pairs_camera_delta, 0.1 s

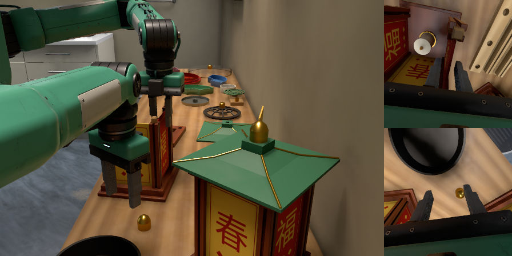R -128 122 638, 0 93 37, -78 -23 59, 56. L -76 -17 860, 0 93 36, 98 6 -17, 24. Base. Camera 472, 0 -93 -36

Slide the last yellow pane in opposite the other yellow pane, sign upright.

R: position x=+0 y=+0 z=+0 | L: position x=+7 y=-44 z=-14 rotation rx=+0.1 ry=+0.0 rz=+0.0 | base forward=+0 left=+0 turn_left=+0.0
